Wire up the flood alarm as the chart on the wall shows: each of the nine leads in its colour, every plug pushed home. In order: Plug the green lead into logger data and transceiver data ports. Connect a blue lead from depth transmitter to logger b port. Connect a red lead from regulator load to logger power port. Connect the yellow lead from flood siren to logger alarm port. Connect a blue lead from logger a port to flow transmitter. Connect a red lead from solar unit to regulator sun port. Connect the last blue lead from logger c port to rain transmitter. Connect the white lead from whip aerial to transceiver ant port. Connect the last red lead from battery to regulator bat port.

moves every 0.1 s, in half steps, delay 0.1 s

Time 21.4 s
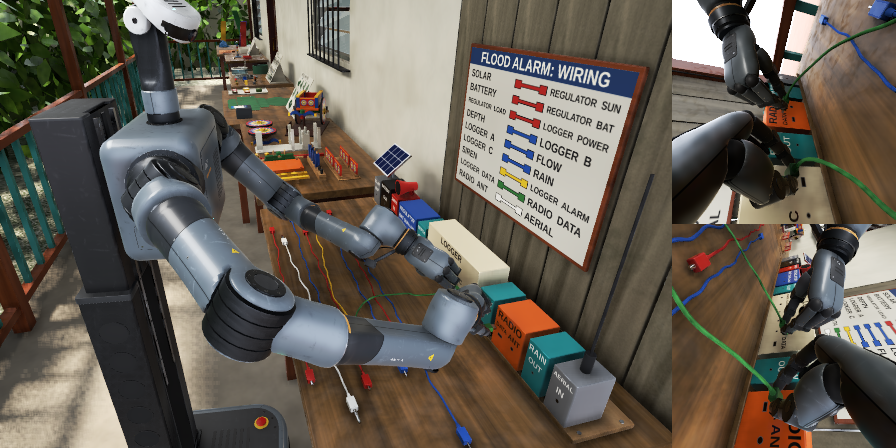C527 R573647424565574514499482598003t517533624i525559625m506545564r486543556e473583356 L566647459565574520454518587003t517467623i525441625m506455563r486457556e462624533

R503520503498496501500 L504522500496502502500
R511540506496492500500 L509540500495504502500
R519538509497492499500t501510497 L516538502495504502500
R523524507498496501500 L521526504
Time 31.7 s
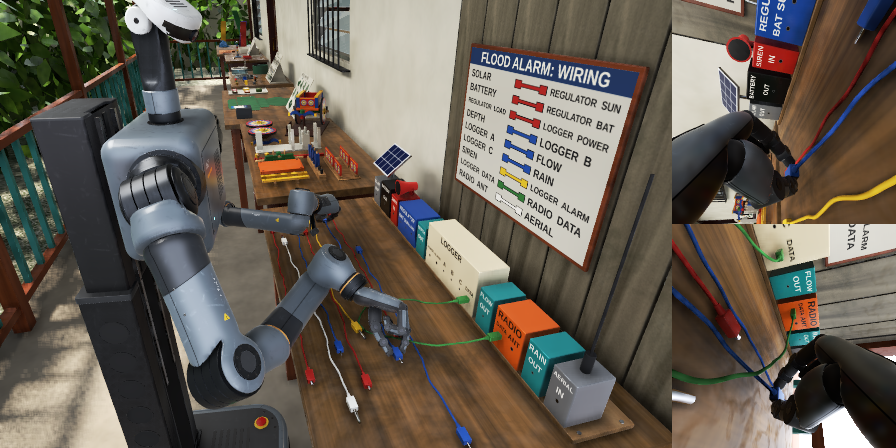C527 R527658420516574434598482504002t515534623i525560624m506545565r487542558e456622370 L487658575479573565414518453003t515468624i524442625m506456566r487458558e388633551

R420468477500494500500t502508498i499491497m500500499e459476453 L420472483500496500500t502490497i499510496r500499499e430470496
R420462479498494501500t502510497i499490496e461474456 L422470482500494500500t503488496i499513495e433466497
R426458481498494501500t502512497i499488496e446484467 L427468484501494502500t504487496i499514495
R433458482498496501500t503514496i499487495e433496477 L433466486t504485495i499516494
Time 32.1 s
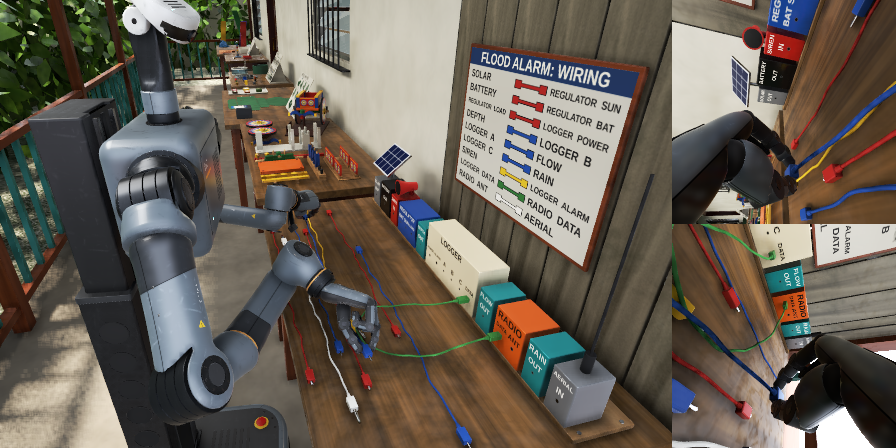C527 R510651415520574435598482509002t515534623i525560624m506545564r486543557e447617360 L470652571478573565415519450002t515467623i524442625m506455564r486457557e374627549

R448464486500496500500t503515495i499485494e438504488 L445470490500496500500t504483495i499517493
R467472491500496500500t504517494i499483493e449506494 L464478494t504481494i498519492
R499486498498492501500e469510503 L502488499501504502500t504484495i499516493m500500499r500500499
R528496509498488501500t504511497i499489496e484512509 L537498503501514502500t504490497i499511496
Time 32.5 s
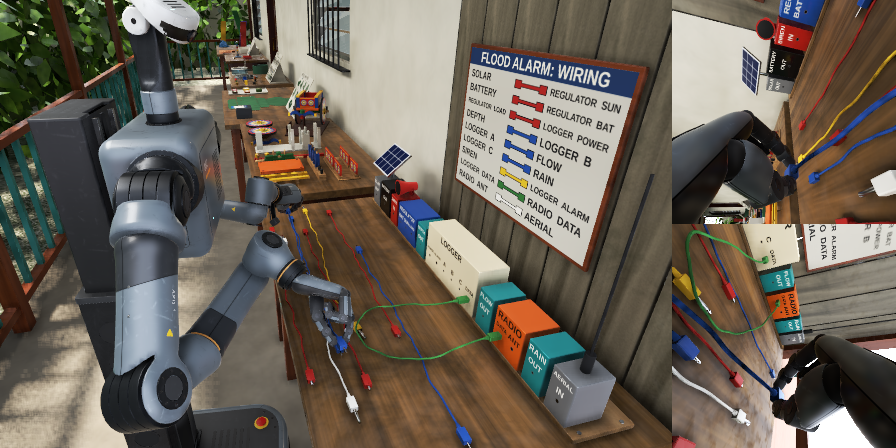C527 R499643412522574436597482513001t514535623i525559624m506545564r486543557e434617356 L458646568476573564417519448002t514467623i524442625m506455564r486457557e364619548

R551500517498482501500t504506499i500493498m500500499e499512512 L562502507501524502500t504492498i499509497
R564502522500476500500t504507498i499492497 L578502509500530500500
R574502524502470499500t503509497i499490496 L586500510500534500500t504490497i499510496
R581500525502468499500t503512497i499488496 L590498510500536500500t504488497i499512496
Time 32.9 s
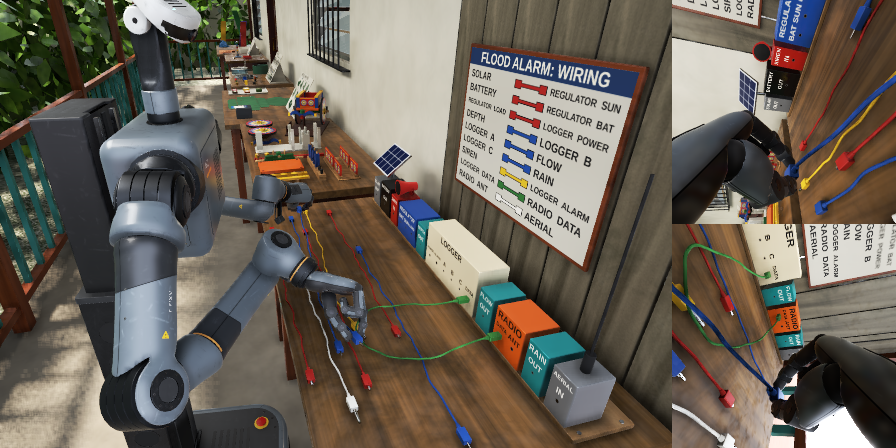C527 R509642416530573439595483526002t515534623i525560625m506545563r486543557e433619358 L471646570486572568409518462003t515467623i525441625m506455563r486457556e370621553

R584500526500466500500t503514496i499487495 L595498508499536498500t504486496i499514495
R584500530500466500500t503516495i499485494e546476490 L596500503499538498500t504485495i499516494e554498546
R578498537502466499500t504517494i499483493 L592498490499538498500t504483495i499518493e554494546
R572496544502466499500 L587494474499538498500t504481494i498519492
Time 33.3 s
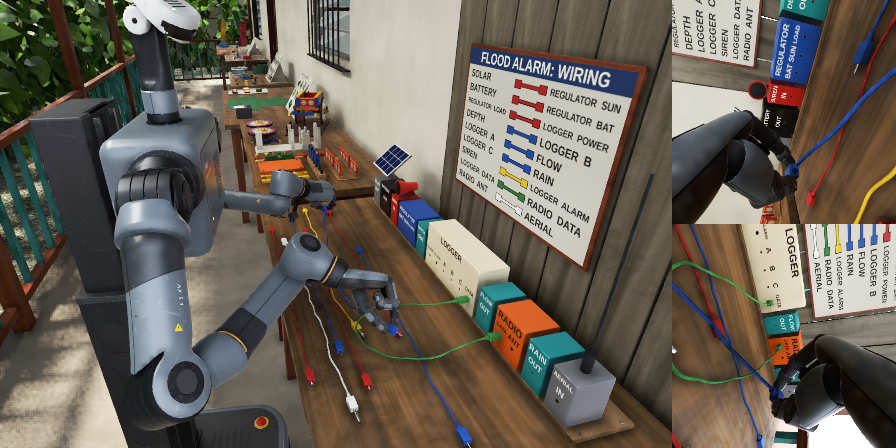C527 R527643422543574448586483548001t515534623i525559624m506545563r486543557e443615357 L491646572504572569402518487002t515467623i524442625m506455563r486457556e381623562

R562494555502466499500 L580492453499538498500
R552492567502466499500 L571492438500538500500
R539490577502466499500 L562490428500538500500t506482494
R530492581502466499500 L557492426497538499500
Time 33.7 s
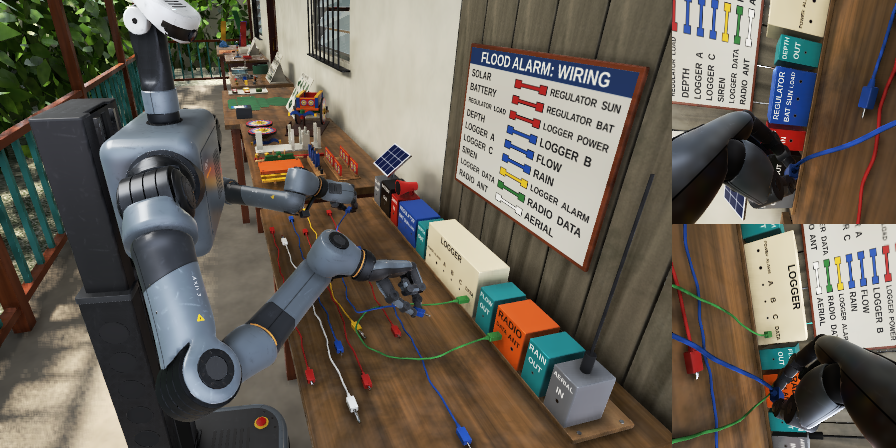C527 R541642434555574460572483567001t515535623i525559624m506545563r486543557e453614359 L510644563523572565403518514001t514466623i524442625m506455563r486457556e394623569

R527496580503466501500 L556496429497538499500
R527500575503464501500 L556498433497538499500
R527504565502466499500e541482512 L552500444498538501500
R525508555500466500500e536478508 L547502453500538500500
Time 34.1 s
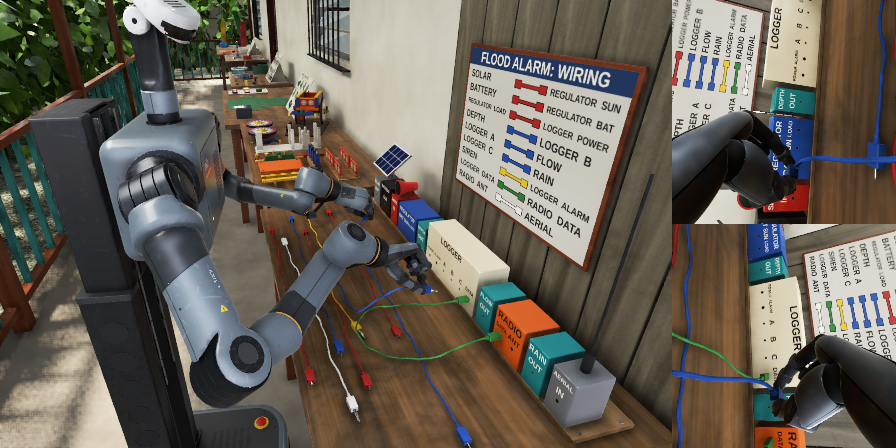C527 R547640452563574476553482583001t514535623i525559624m506545563r486543557e462614365 L524643548540573556410518540002t515466623i524442625m506455563r486457556e405623572

R524510548501466502500 L544504456499538498500
R524512544503466501500 L541506460497538499500
R526514543503466501500 L544508461498538501500
R528514542500466500500 L546510460498538501500
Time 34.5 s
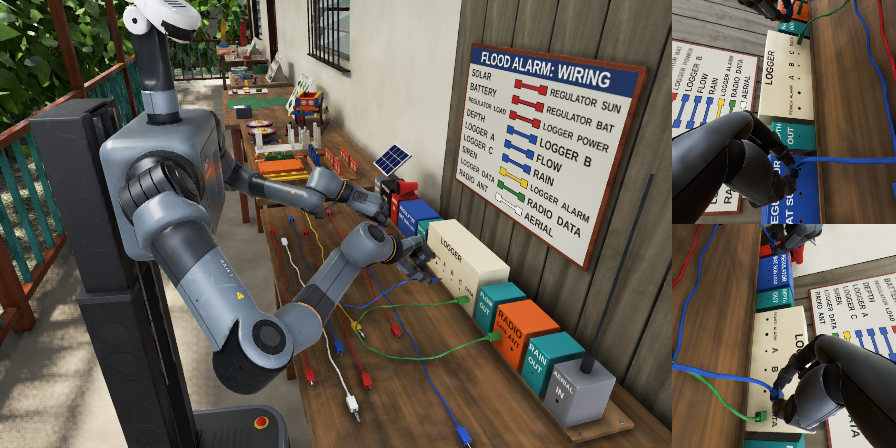C527 R552643463567574492531482593001t514535623i525559624m506545563r486543557e470609367 L534644538554572543425518563002t515466623i524442625m506455563r486457556e414619576

R528516542500466500500 L546510462498538501500
R527516541501468502500 L544508465498536501500
R522512534501474502500 L537506470498530501500
R515506524500480500500 L527504477498522501500
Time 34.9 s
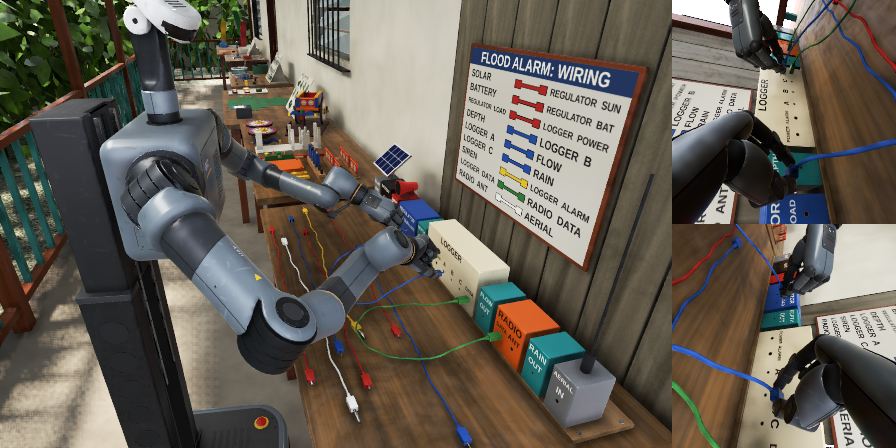C527 R558646473567574508508482598001t514535623i525559624m506545563r486543557e479602371 L545645529563573527444518581002t515466623i524442625m506455563r486457556e426611581

R508504512501488502500 L514502487497512499500
Rt505513496i499486495 Lt506485495i499517493
Rt505508498i499491497 L497500499500502500500t506487496i499515494
Rt504506499i499493498 Lt505492498i499510497
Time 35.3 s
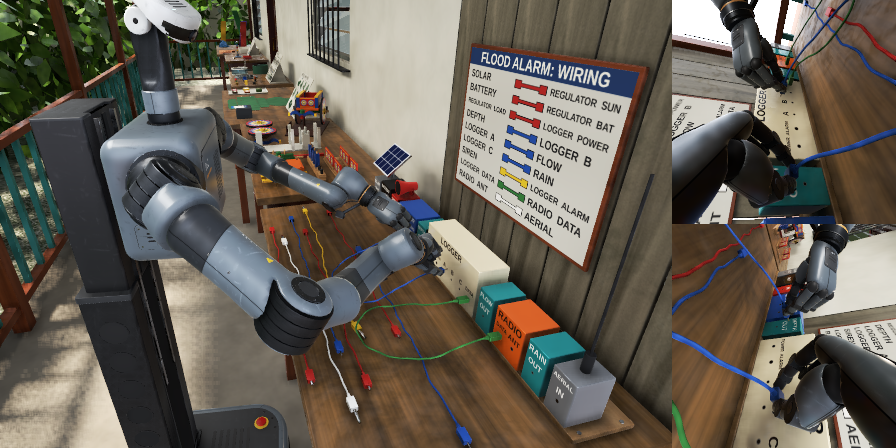C527 R561647477565574515498482598001t515535623i525559624m506545563r486543557e484597373 L549646526566573520453519586002t515466623i524442625m506455563r486457556e431607582

hold
hold
Li499510496
hold
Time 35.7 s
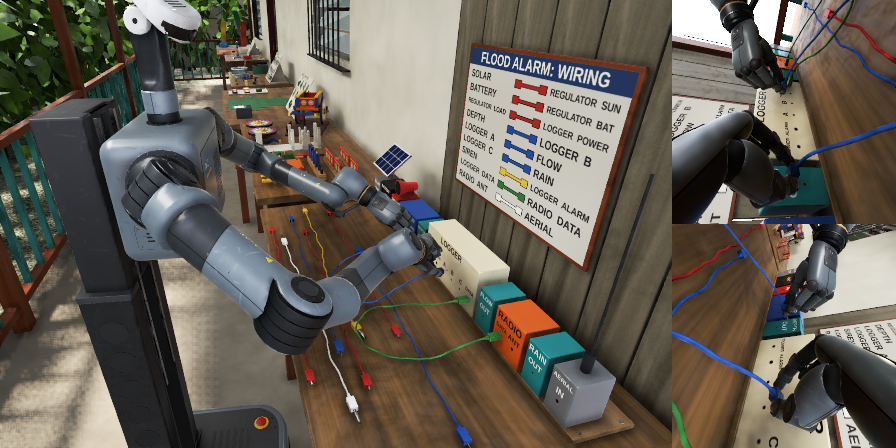C527 R560647477565575515498482598003t516533624i525560625m506545563r486543557e484597373 L549646526566573520454518587003t517468624i525441626m506455563r486457556e431607582

R500512500 L500510500500504500500
R503532501501498502500 L503532501499508503500
R508542503499496503500 L511542504498510505500
R516534506499496503500 L518536505499508503500
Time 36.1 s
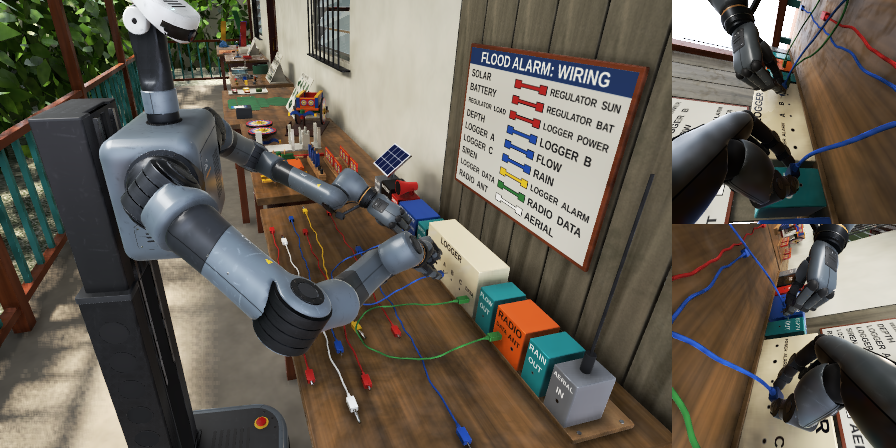C527 R561650477565575515498482598003t516533624i525560625m506545563r486543557e483599374 L549649526566573518456518588003t517468624i525441625m506455563r486457556e432606583

R518520505 L518520505500506500500t502490497i499511496
R513508505 L512508503i499510497
R510500502 L510500502
R509498500 L510498502
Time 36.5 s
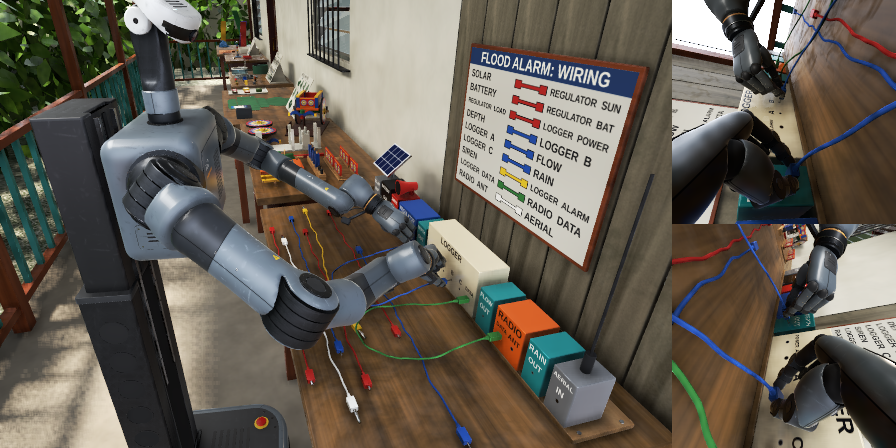C527 R564655478563576516496482598003t516533624i525560625m506545563r486543557e486599377 L553654527565574514460518590003t517468624i525441625m506455563r486457556e436604583

R507498501
L505500502
Rt500510497i499492497 Lt501489497i499512496
Rt501512496i499490496 Lt502487496i499514494
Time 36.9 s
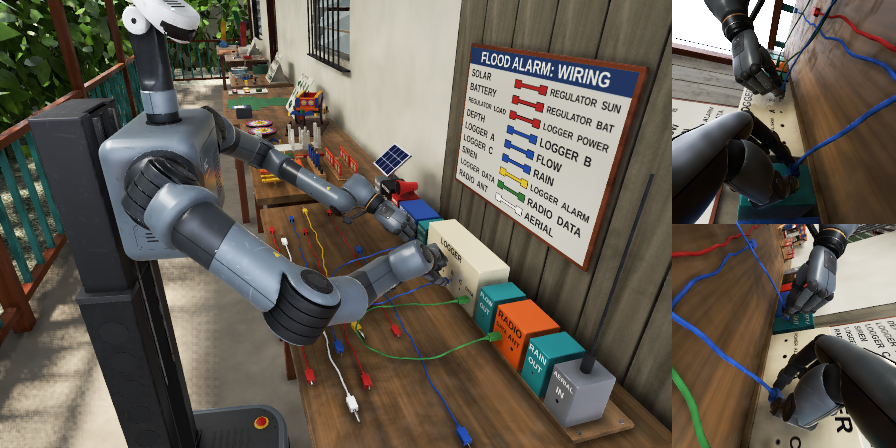C527 R565655478563576516496482598001t517534624i525558624m506545563r486543557e487598378 L554654527565574514460518590003t517467623i525441626m506455563r486457556e437603582

Rt501514496i499488496 Lt502485496i499515494
Rt502515495i499486495 Lt503484495i499517493
R504502500t503520492i498482492m500500501 Lt503479493i498521491
R506504504501504497500t505526489i498475488 L505504502500498500500t505472489i498527487m500500501r500500501
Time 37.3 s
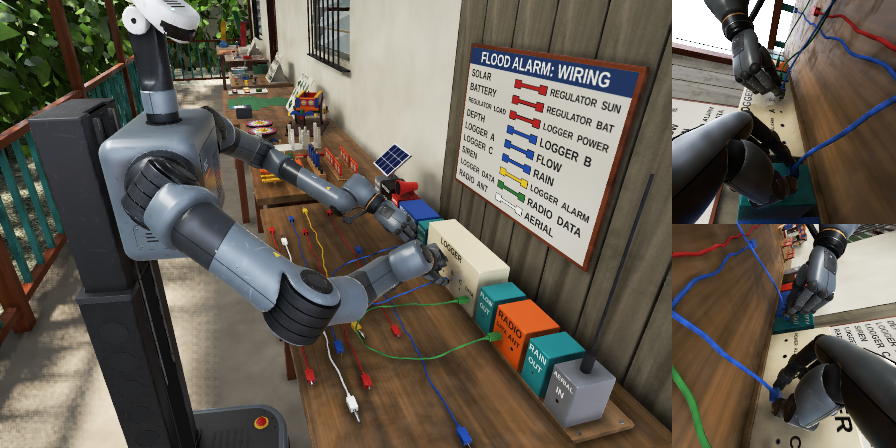C527 R565655478563576516497482598000t515535623i525558625m506545563r486543557e487598378 L554654527565574514460518590002t516467623i524442625m506455563r486457556e437603582

R509506505500508496500t506527488i498475487 L509506505501496497500t505471488i498527486
R515508504501506497500i498474487 L516506506501496497500i498527486
R521506504502504499500 L520508506
R524504505 L523506507500498500500
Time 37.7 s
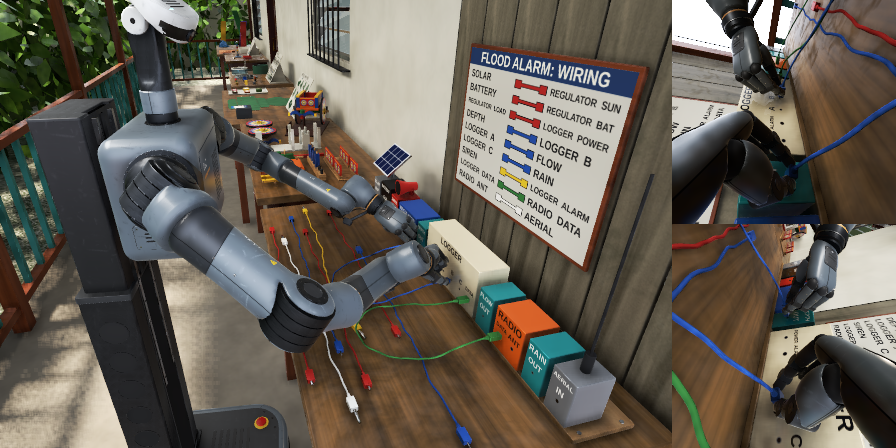C527 R566656478565575514500482598000t513536623i524558624m506545564r486543557e485602379 L555655527566574516458518589001t513466623i524443625m506455564r486457557e437606581

R527506506 L527506507
L526506508
hold
hold
